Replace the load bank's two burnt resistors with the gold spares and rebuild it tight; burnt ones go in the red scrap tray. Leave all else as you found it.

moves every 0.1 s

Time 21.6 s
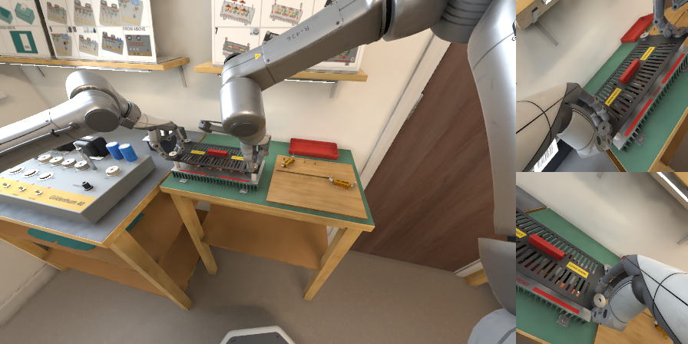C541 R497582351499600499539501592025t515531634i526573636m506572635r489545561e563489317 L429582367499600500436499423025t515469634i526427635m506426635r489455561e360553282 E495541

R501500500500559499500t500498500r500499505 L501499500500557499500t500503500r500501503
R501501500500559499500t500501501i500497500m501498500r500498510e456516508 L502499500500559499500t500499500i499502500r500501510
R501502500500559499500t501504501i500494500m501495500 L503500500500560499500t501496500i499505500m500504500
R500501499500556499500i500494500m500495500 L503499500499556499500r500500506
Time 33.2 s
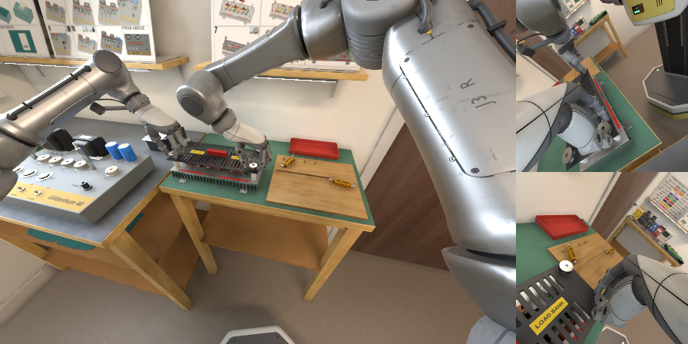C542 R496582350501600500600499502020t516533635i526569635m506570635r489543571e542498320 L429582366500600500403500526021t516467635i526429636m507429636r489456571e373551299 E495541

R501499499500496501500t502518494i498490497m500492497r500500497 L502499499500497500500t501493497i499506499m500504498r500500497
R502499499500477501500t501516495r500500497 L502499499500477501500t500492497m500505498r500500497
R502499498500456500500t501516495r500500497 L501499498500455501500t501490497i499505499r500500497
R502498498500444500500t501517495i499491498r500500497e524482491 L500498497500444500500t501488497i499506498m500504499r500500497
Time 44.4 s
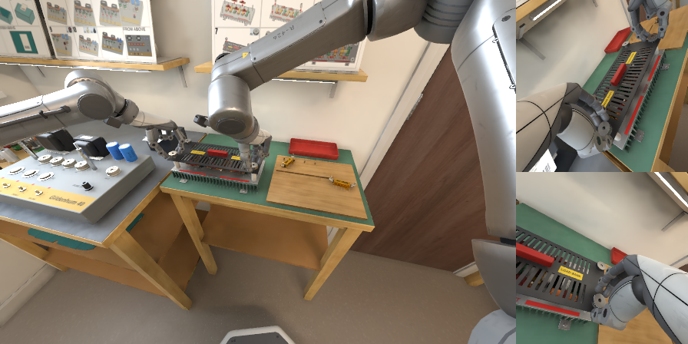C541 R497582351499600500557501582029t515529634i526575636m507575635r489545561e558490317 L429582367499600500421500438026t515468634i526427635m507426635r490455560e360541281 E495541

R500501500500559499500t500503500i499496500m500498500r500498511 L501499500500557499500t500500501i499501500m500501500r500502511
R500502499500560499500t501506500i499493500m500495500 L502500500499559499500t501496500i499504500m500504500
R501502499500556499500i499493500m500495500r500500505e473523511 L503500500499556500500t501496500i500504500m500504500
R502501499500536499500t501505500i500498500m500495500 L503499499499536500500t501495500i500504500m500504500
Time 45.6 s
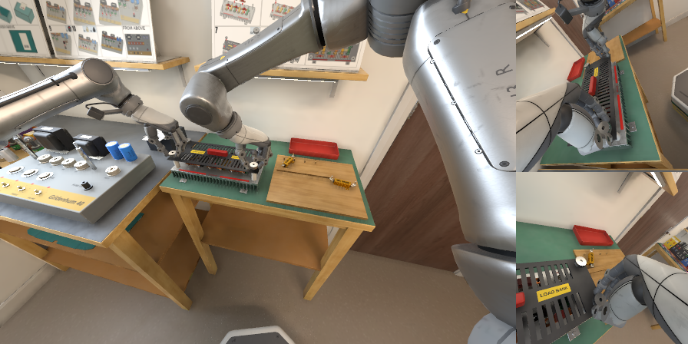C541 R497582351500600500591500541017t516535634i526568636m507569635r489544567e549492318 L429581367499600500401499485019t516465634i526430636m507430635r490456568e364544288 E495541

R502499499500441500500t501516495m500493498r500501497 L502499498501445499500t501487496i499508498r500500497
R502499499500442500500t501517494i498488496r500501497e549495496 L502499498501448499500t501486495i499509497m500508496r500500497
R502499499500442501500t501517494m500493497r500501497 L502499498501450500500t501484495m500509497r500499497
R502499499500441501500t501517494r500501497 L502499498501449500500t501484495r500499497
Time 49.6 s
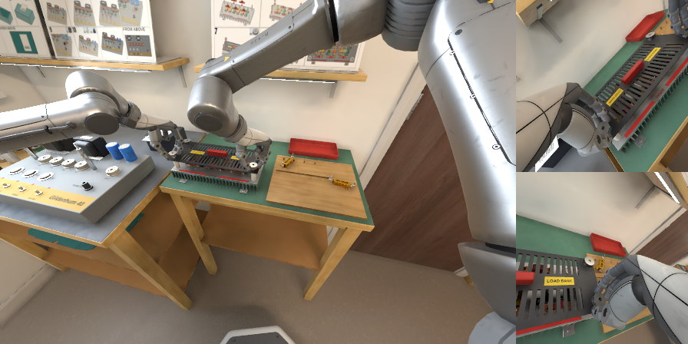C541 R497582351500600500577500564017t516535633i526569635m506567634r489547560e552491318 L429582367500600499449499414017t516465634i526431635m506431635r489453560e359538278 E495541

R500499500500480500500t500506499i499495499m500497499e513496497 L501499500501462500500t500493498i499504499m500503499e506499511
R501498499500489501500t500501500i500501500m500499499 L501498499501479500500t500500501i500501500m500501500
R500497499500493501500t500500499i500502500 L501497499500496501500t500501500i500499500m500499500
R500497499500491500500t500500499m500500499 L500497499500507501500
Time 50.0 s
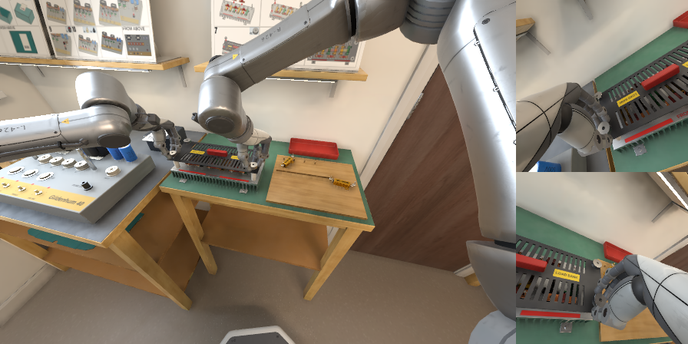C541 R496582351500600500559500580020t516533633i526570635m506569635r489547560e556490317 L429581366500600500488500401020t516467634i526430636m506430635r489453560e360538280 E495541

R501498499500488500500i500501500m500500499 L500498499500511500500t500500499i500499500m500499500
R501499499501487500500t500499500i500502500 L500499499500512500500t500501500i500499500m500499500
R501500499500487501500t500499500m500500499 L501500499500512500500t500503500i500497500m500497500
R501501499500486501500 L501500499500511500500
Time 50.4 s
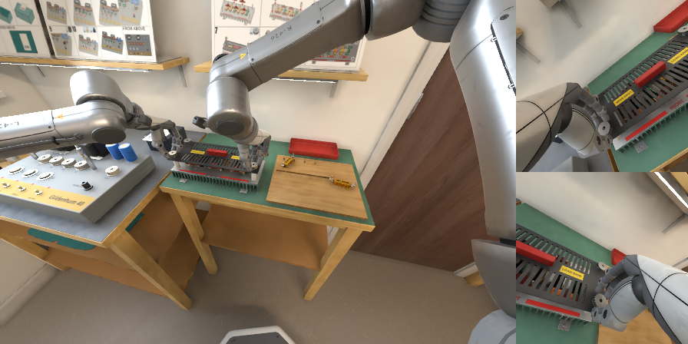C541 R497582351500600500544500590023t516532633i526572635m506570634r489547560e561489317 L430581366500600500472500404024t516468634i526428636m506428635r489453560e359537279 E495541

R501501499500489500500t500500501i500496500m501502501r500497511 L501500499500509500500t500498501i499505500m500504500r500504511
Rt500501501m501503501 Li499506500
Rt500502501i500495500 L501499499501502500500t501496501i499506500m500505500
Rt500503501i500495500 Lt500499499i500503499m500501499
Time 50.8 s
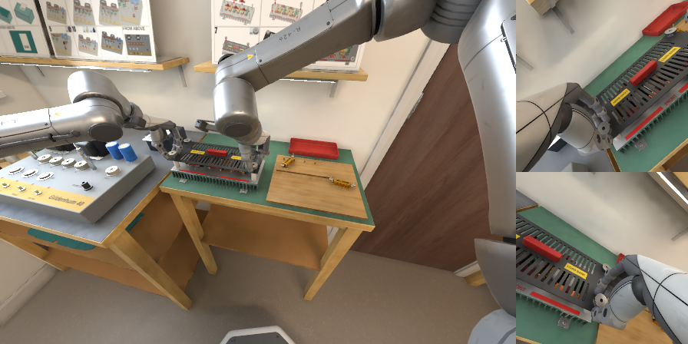C541 R496582351500600500535500594022t516532634i526569635m507572635r489544570e563490316 L429581366500600500464500407021t516467635i526430636m506430636r489457570e359538278 E495541

Rt501504501i499500500 L501500499500500500500t501492497i499505498m500503498r500499499
Rt500502499i499498499 Lt501486495i499508497m500506497r500500497
Rt500507497i499495498m500497499r500500498 Lt502482495i498510497m500508497r500500497
Rt501511496i499492498m500495499r500500497 Lt501488497i499507498m500505498r500500497
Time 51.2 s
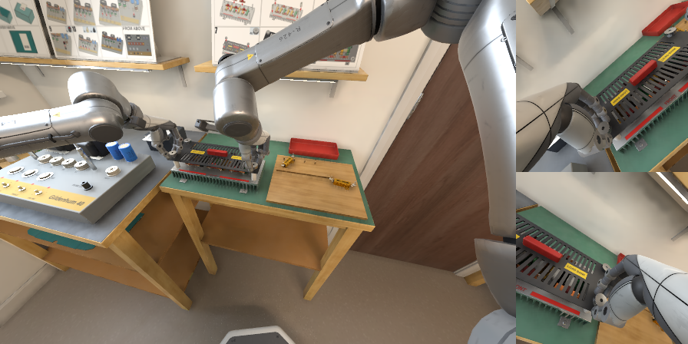C541 R496582351500600500535500593021t516533634i526569636m507573635r489544571e563490317 L429582366500600500464500407018t516466634i526432635m506431635r489457569e359538278 E495541

Rt501510497r500500497 Lt501489497r500500497
R502499499t500510497r500500497 Lt501489497m500505499r500500497
Rt500510497r500500497 Lt501488497r500500497
Rt500510497r500500497 Lt501488496r500499497
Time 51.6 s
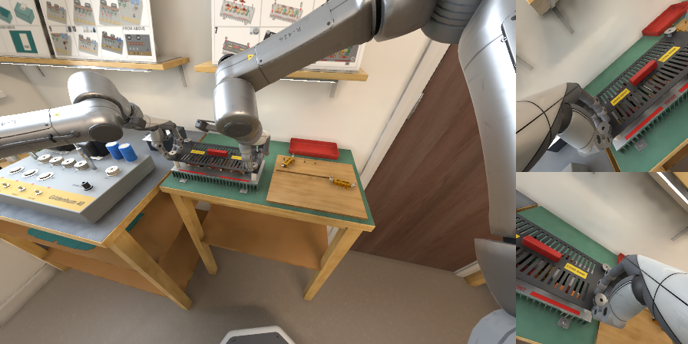C541 R497582351500600500536500593018t516534634i526568636m507570634r489544567e563490317 L430582366500600500464500407018t516466634i526432635m507431635r489457565e359538278 E495541

Rt500512497i499492498m499496499r500501497 Lt501488497r500499497
Rt501514496i499491497r500501497 Lt501488497
Rt501517495i498489497m500494498r500501497 L501499499500499500500t501487497i498508498m500506498r500499498
R502499499500496500500t501518494r500501497 L501498499500495500500t501486496
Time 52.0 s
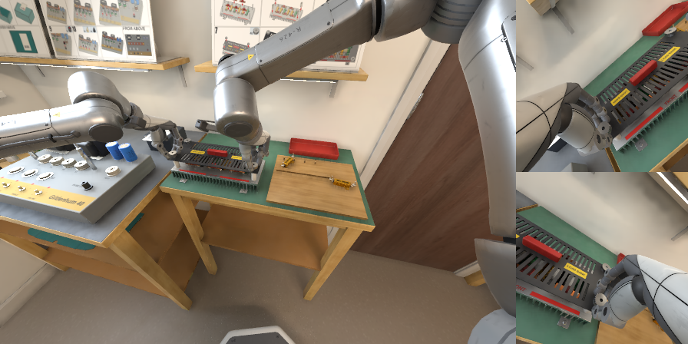C541 R497582351500600500536500593017t516535634i526567635m506570634r489545563e563490317 L430582366500600500465500406018t516466634i526432635m507431635r489455562e359538278 E495541

R502498499500491500500t501519494i498488497m500494498 L501498499500492500500t501486496r500498499
R502497499500492500500t501519494i498488496r500501498 L501497499500492500500t501486495i499509497m500507497
R502497499500495501500t501519494r500501499 L501496499500495501500t501485495
R501495499t501519494 L501495499t501485495
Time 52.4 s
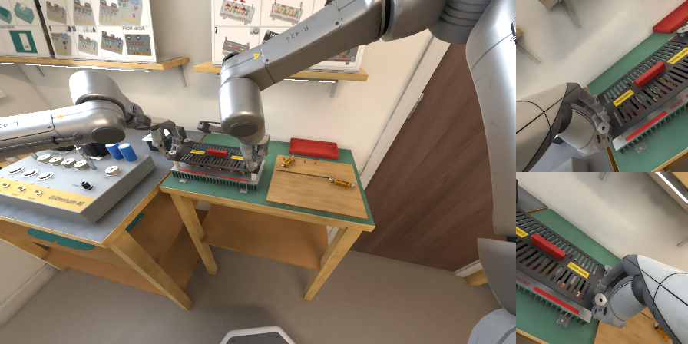C541 R497582351500600500527500596017t516535634i526567636m507569634r489546560e566490316 L430581366500600500474500404018t516466634i526432635m507431635r489453560e359538279 E495541

R501493499t501519494 L501494499t501484495
R501490499t501519494 L501492498t501484495
R501490498t500516495i498490497m500495498 L501491498t501483495i498509498
R501494499t500513496i498491497m500497498 L501494499t501483494m499507497
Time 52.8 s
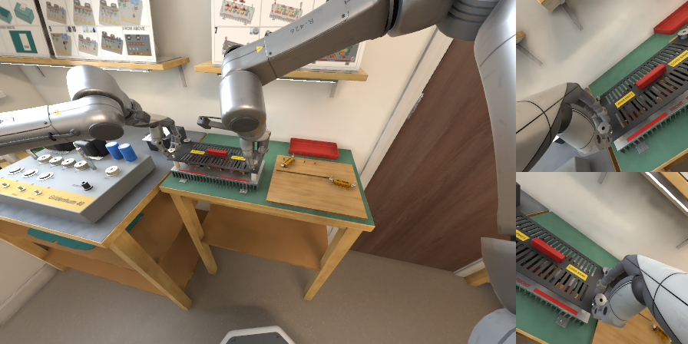C541 R497579350500600500526500597017t516535634i527567636m507569635r489547560e567489315 L429578366500600500474500403018t516466634i526432635m507431635r489453560e359537279 E495541

Rt500513496 L501497500t501483494i498510497
Rt500513496 Lt501483494m500508497
Rt500513496m500496499 Lt501483494
R503498497t500513496 L501497500t501482494
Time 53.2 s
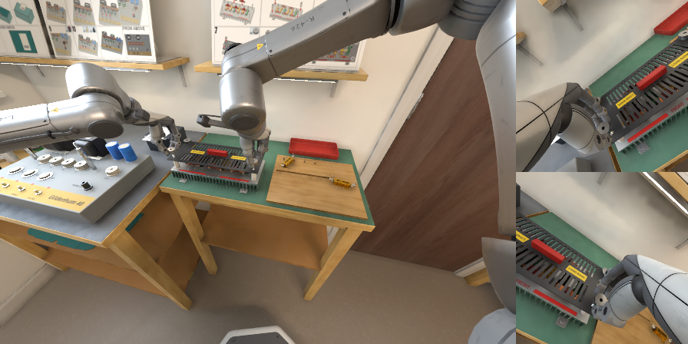C541 R497579351500600500526500597017t516535634i526567636m507570634r489547560e567489315 L429578366500600500474500403017t516465634i526432636m507431635r489453560e360536279 E495541

R512492491500499500500t500512496e509493493 L502492509500501500500t501482494
R523488483t500512496e522490488 L505487521500502500500t501482494
R538495473500498500500t500514496i498490497e534492486 L508489537500504500500t501482494
R545511469500498500500t500514496e537499489 L510494551501505500500t501481494i498510497
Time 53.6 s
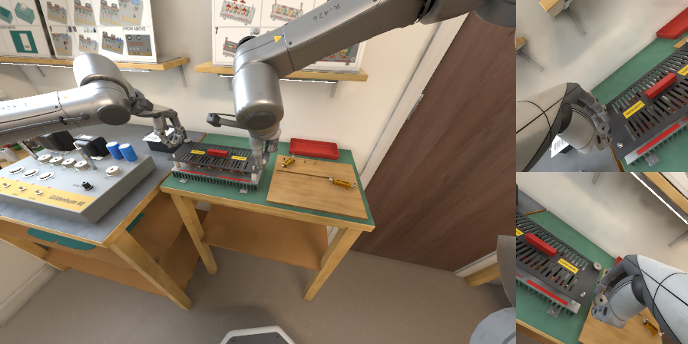C541 R505576345500600500525500597017t516535634i526567636m507570634r489547560e576485311 L431575375500600500471500404017t516465634i526432636m507431635r489453560e364536286 E495541

R534534477500498500500t500516495i498489497m500495498 L510499559501505500500t501481494
R516552488t500518494i498488496m500494497 L510500561501506500500t501481494
R504551496t500519494i497488496 L509503561501506500500t501481494e541506542
R500539498t500519494m500494498 L509507559501505500500t501481494e545506541
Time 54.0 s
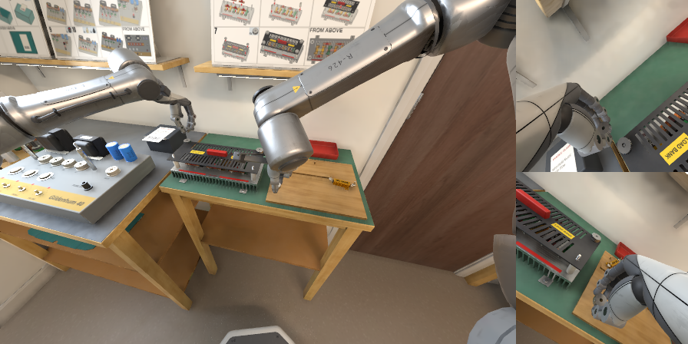C542 R514594338499600500523500597017t516535634i527567636m507569634r489547560e578492315 L434575400501600499463499407017t516465634i526432636m507431635r489453560e378539302 E495541

R501522498t500519494 L510519551t501481494e543514536
R501510498t500514496i499491497m500496499 L511532543502501501500t501481494e539521529
R501503499t500505499i500497499m500498499 L509544534t501481494e535526525
Rt500499500i500501500m500500499 L507547526t501481494e529527519
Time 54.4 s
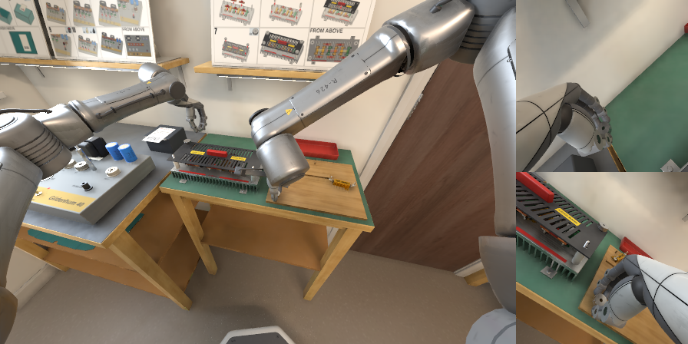C541 R514600338500600500523500597018t516534634i526567636m507569634r489547560e575495319 L438587418500600499460499408017t516465634i526432636m507431635r489453560e393545315 E495541

Rm500501500 L504541515t501481494
R500499499m500501500 L501531505t501481494
Rt500500499i500501500m500501500 L500520499t501481494
Rt500498500i500503500m500503500 L500510498t501486496i498508498m500506498
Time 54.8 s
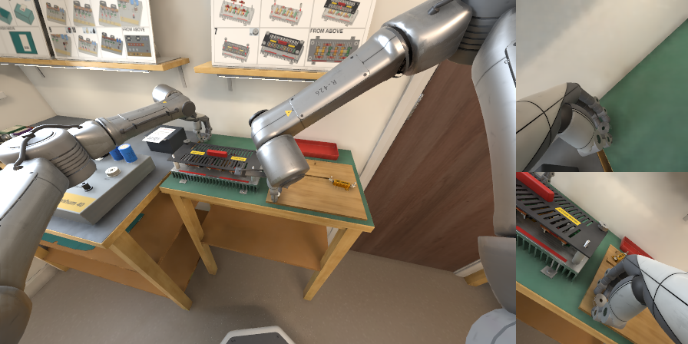C542 R514601338500600500523500597021t516533634i526569636m507571634r489547560e575496319 L439602423500600500461500408017t516465634i526432636m507431635r489453560e397553317 E495541

Rt499494499i500507499m500506500r500499503 L501503498t500495499i499503499m500502499
Rt499495501i499505500m500506501r500499505 Lt500501500i500499500m500499500
Rt499496500m500503501r500499506 L500500499
Rm500500501r500499506 Li500499500m500499500
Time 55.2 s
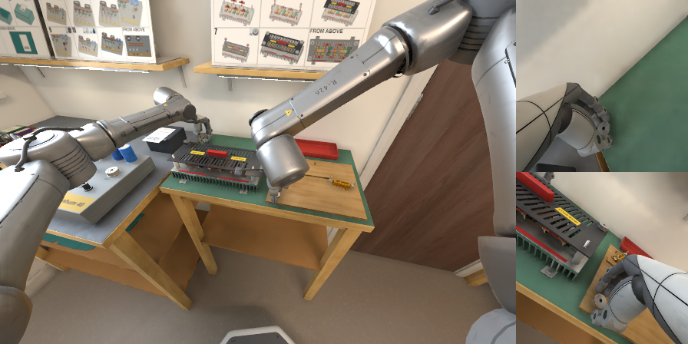C542 R514601338500600500523500597032t515527634i526575636m507577635r489545564e575496319 L439603423500600500461500408021t516467634i526431636m507430635r489453560e397554317 E495541

Rr500499505 Lt500500499i500499500
Rm500498500r500498504 Lt500502500i500497500m500497500
Rm500498500 Lt499506500i500494500m500494500r500501503
Li499496499m500495500r500501506
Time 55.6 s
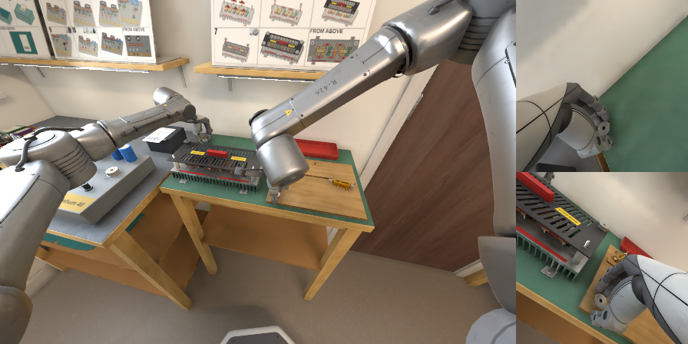C542 R514601338500600500523500597032t515527634i525575636m507576635r489543570e575496319 L439603423500600500461500408024t515469634i526428636m507428635r489453561e397554317 E495541

Rr500500501 Lm500499500r500501506
Lr500501506
Lr500502505
hold
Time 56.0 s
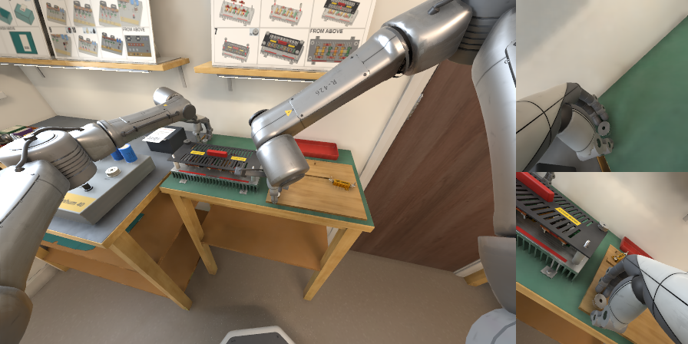C542 R514601338500600500523500597032t515526634i525575636m507575635r489543571e575496319 L439603423500600500461500408032t515473634i525425635m507425635r489455569e397554317 E495541

hold
hold
hold
R500499499
L500499498
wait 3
R500498498 L501497499
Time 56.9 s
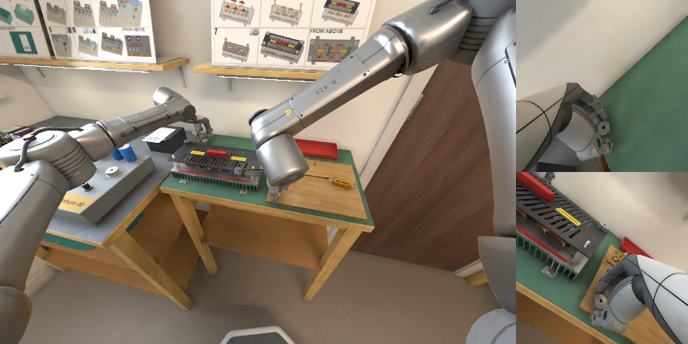C542 R514601338500600500523500597032t515526634i525575636m507575635r489543571e575496319 L439603423500600500461500408032t515473634i525425635m507425635r489457571e397554317 E495541

R500494498 L501493499
R500480499 L500480498
R501465500 L499466494
R500449503500504500500e515477476 L497452482e487475492
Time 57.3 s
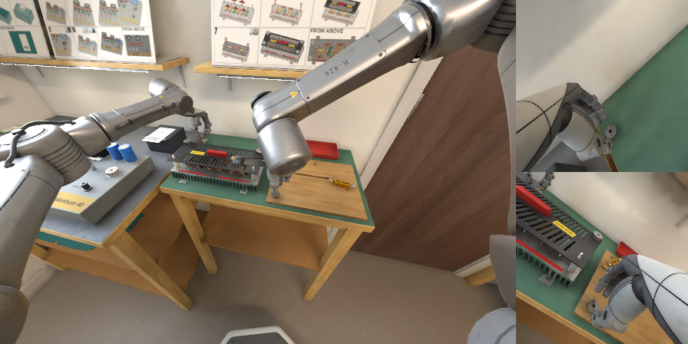C542 R514593338500600500523500597032t515526634i525575636m507575635r489543571e578492315 L438596422500600500461500408032t515473634i525425635m507425635r489457571e396551316 E495541

R498442508500509500500e509476476 L494446469500502500500
R492455518500520500500e490486490 L492451460500509500500
R489476528500529500500e470498506 L492463458500518500500
R487493535500534499500e458507516 L494480464499526500500
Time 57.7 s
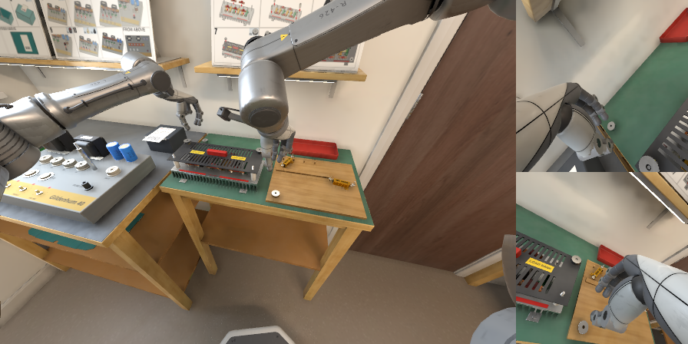C541 R510575348500600500552500585032t515526634i525575636m507575635r489543571e575484311 L435575407499600502446501416032t515473634i525425635m507425635r489457571e384540308 E495541

R487498537500535500500e456512518 L497492470498532499500
R488500536500535500500e457516518 L500497473498535499500
R489499534501535500500e458519517 L501497473499536500500
R490499533501534500500e459523517 L501497474500535500500
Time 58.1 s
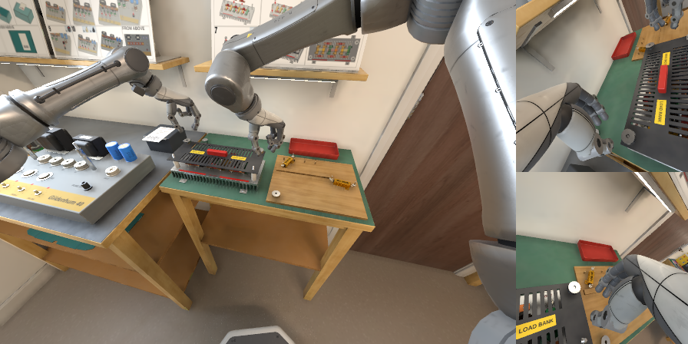C542 R505575362500600500587500549032t515526634i525575636m507575635r489543571e558490317 L435574395500600501413500451032t515473634i525425635m507425635r489457571e381541305 E495541

R490499532501533500500 L501498476499533500500
R492500526501527500500 L501499481499527500500
R494500519501519500500 L501499486499520500500
R498499509501510500500 L501499491499512500500
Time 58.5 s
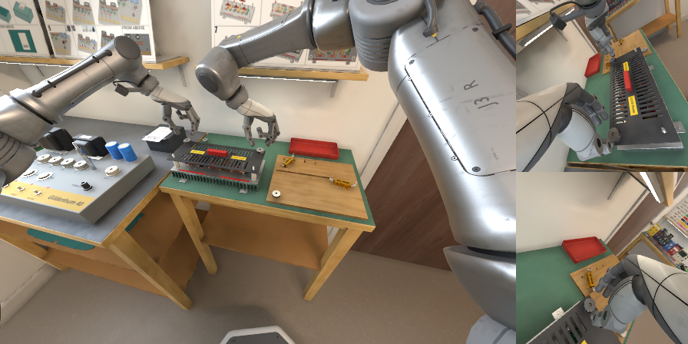C542 R502575371500600499598500518032t515526634i525575636m507575635r489543571e546498321 L435574389500600501402500481032t515473634i525425635m507425635r489457571e382542306 E495541

R500498502
R501499499
hold
hold
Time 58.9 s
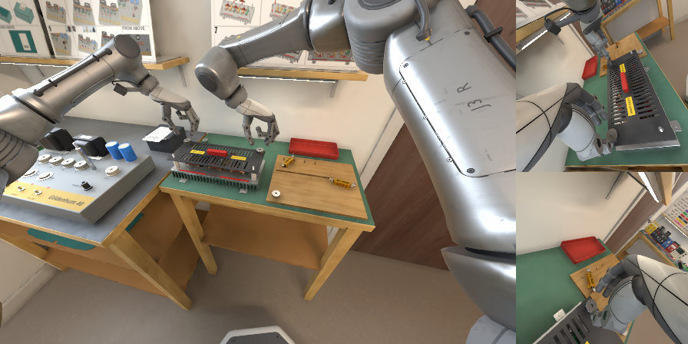C542 R502575373500600500599500515032t515526634i525575636m507575635r489543571e544499322 L435574388500600500401500485032t515473634i525425635m507425635r489457571e383542307 E495541

hold
hold
L502500499
hold
hold
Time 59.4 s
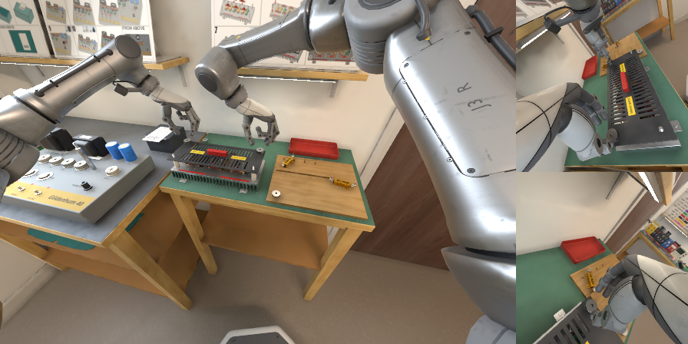C542 R502575373500600500599500516032t515526634i525575636m507575635r489543571e544499322 L435574388500600500401500485032t515473634i525425635m507425635r489457571e383543307 E495541

hold
R501506499 L500506499
R501514499 L500514499
R501517499 L500517500
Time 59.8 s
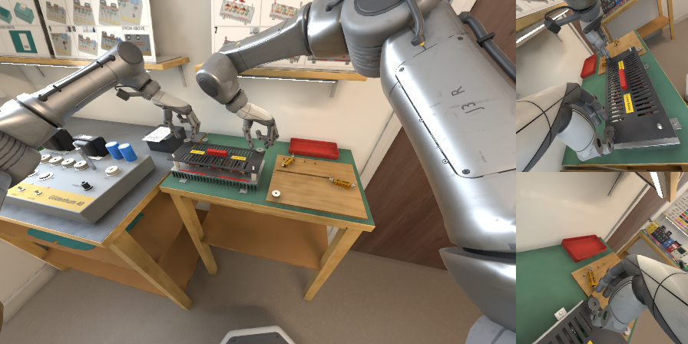C541 R502578373501600500599499516032t515526634i525575636m507575635r489543571e544501323 L434578388500600500401500485032t515473634i525425635m507425635r489457571e383544307 E495541

R501515500i500496499m500498500 L501515500t500499500m500502500
R501510499t501504500i500493499m500495500 L501510498t501496500i500503500m500505500
R501506499500501500500i500494500 L501506498m500505500
R501502499i500496500m500495500 L501502499t501496500i500503500m500505500
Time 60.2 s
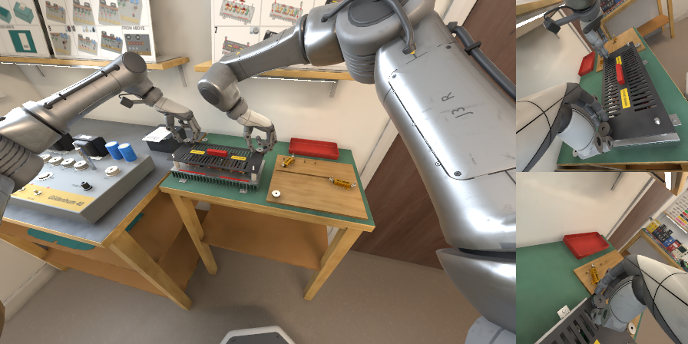C542 R502582373501600500599499515024t515529634i525570635m507571635r489543571e544503324 L434582388500600500401500485026t515470634i525427635m507429635r489457571e382547306 E495541

R501500499500500501500t500503500i500501500m500498500 L501500499t501497500i500503500m500505500
Rt500503501m500501500 Lt500497500i500503500m500499500
Rt500503501m500501500 Lt500501500i500503500m500499499
Rt501504500 Li500503500
